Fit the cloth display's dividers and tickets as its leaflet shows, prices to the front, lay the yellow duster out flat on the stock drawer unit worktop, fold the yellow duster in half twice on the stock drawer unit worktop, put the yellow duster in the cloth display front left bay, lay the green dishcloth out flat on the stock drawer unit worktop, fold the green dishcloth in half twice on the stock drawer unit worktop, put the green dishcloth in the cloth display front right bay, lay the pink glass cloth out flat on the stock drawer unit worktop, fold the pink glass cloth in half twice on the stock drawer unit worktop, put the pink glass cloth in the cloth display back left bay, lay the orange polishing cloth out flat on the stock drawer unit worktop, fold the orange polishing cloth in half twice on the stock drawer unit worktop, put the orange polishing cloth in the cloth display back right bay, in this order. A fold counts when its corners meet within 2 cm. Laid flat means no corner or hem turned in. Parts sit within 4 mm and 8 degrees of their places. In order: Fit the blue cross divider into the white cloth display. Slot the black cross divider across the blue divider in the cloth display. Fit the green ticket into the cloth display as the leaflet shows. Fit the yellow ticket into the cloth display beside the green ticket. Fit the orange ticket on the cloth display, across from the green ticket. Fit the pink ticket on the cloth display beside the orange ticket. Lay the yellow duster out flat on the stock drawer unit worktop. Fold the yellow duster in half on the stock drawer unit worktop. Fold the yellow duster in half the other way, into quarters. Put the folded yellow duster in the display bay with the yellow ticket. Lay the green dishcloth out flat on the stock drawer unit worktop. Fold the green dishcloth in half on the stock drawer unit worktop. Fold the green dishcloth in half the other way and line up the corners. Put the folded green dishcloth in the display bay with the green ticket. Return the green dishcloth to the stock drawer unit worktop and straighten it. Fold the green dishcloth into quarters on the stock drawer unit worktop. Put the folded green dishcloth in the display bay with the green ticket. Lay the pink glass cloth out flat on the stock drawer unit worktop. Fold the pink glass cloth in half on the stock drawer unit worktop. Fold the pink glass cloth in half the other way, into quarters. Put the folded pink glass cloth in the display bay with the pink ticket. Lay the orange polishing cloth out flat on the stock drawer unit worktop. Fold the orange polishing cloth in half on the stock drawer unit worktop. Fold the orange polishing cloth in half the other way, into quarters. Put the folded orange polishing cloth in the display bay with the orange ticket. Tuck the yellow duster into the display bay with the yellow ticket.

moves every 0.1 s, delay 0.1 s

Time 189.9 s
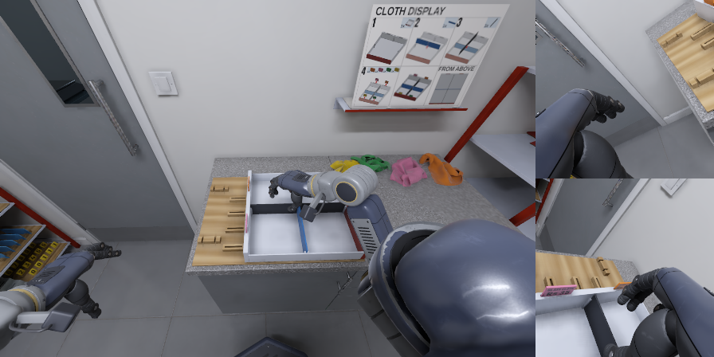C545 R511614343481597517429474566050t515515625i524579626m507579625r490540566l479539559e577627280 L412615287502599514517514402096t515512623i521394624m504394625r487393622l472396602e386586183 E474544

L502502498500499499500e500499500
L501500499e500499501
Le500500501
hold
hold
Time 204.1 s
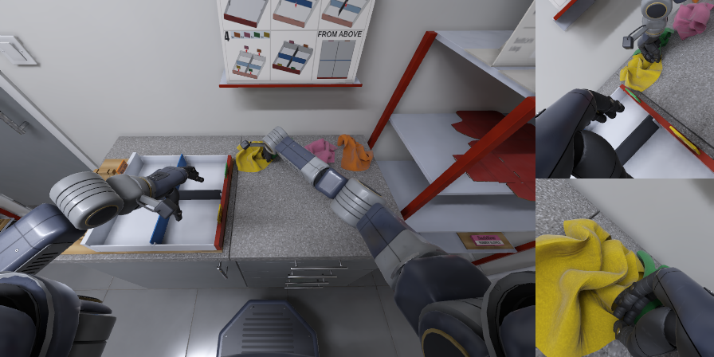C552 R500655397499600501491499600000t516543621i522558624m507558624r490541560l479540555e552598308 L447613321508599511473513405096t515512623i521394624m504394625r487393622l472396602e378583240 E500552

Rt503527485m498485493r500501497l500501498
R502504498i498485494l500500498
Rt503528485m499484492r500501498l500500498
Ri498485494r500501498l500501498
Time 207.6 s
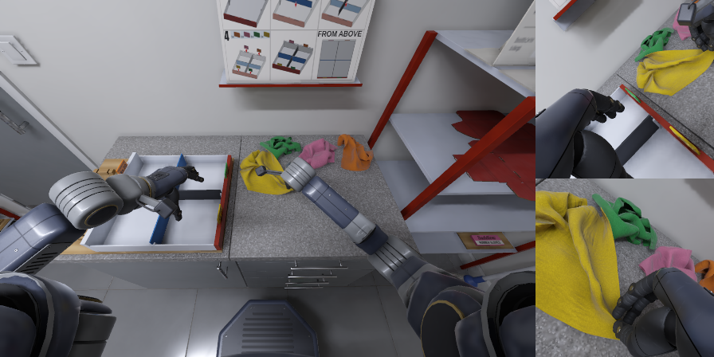C552 R521647355499600500516500599000t516543622i524558624m506557624r490543556l478542551e576620281 L447613321509599511473513405096t515512623i521394624m504394625r487393622l472396602e377583240 E500552

R522500477500504500500
R522500477500504500500
R522500477499505500500e502509472
R521500477499505500500e499508471
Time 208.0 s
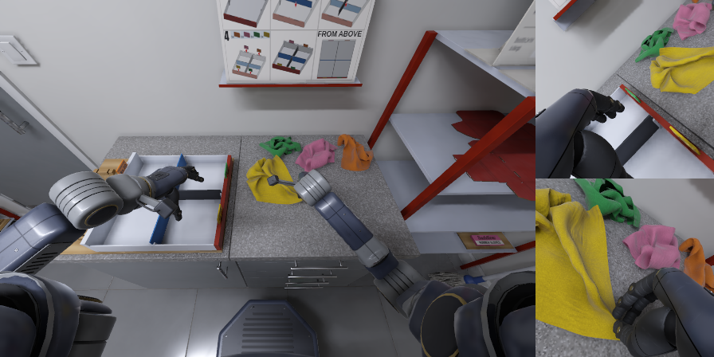C552 R532647344500600501524500597000t516543622i524558624m506557624r490543556l478542551e577627265 L447613321508599511473513405096t515512623i521394624m504394625r487393622l472396602e377583240 E500552

R522500477500504499500e495509467
R523501478500503499500
R524501481
R525500484500501500500e491505470
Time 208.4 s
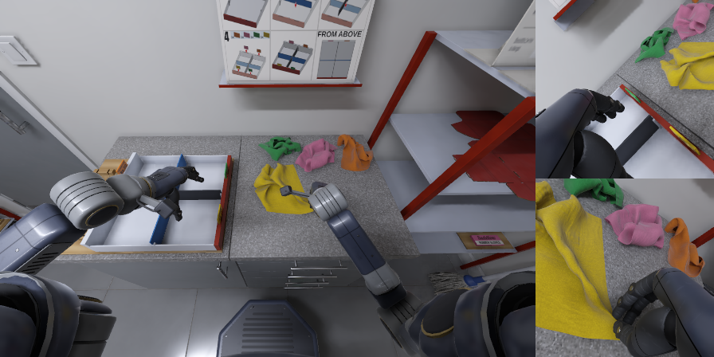C552 R541648335500600500529500596000t516543622i524558624m506557624r490543556l478542551e573631248 L447613321508599511473513405096t515512623i521394624m504394625r487393622l472396602e377583240 E500552

R526500484500502500500e512497478
R527501483e527491481
R528502482e534487482
R528501482499501500500e542481484
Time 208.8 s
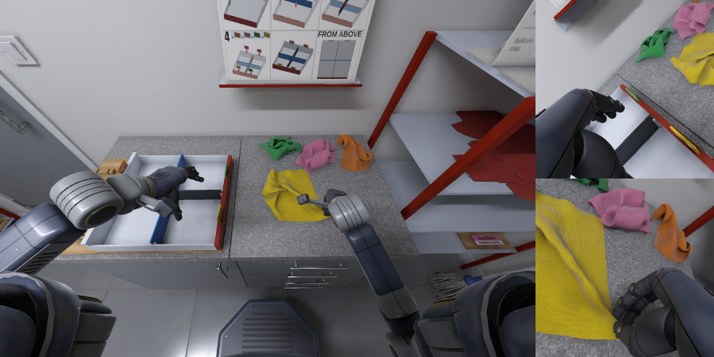C552 R551648329500600501531499595000t516543622i524558624m506557624r490543556l478542551e578630241 L447613321508599511473513405096t515512623i521394624m504394625r487393622l472396602e378583240 E500552

R527501482e547473485
R526502482500501500500e546468484
R522502485e535473486
R515501489499501500500e522481490
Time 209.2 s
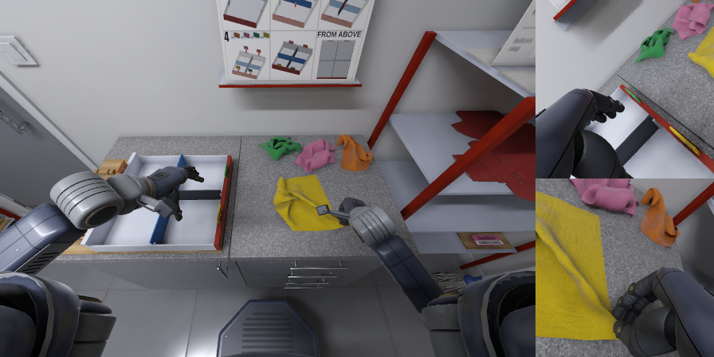C552 R564649321500600501532499595000t516543622i524558624m506557624r490543556l478542551e601616232 L447613322508599511473513405096t515512623i521394624m504394625r487393622l472396602e377583240 E500552

R508500494e510489495
Re503496498
hold
hold
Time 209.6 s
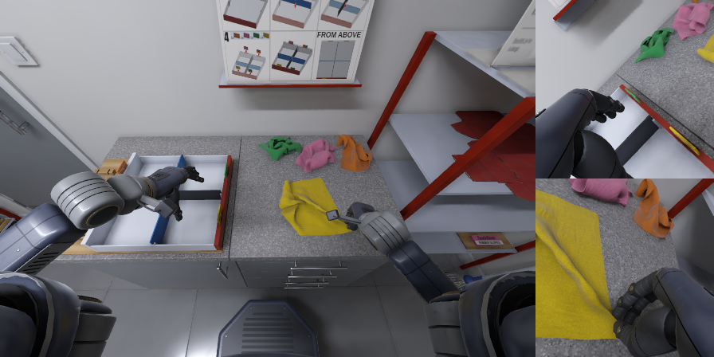C552 R567649319500600500533500594000t516543622i524558624m506557624r490543556l478542551e604613231 L447613322508599511473513405096t515512623i521394624m504394625r487393622l472396602e377583240 E500552

hold
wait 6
R499500499 B500499500
R497500499 B500497500
R495500499 B500495500
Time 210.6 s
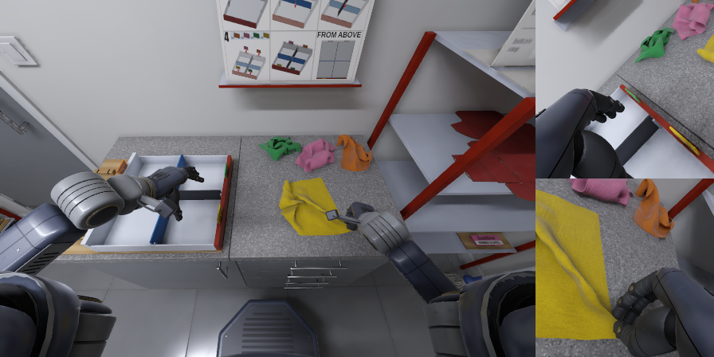C552 R566649319500600500533500594000t516543622i524558624m506557624r490543556l478542551e604614231 L447613322508599511473513405096t515512623i521394624m504394625r487393622l472396602e377583240 E500552

R494499499 B500493500
R492499498 B500491500
R491500498 B501489501
R489500499 B501488501
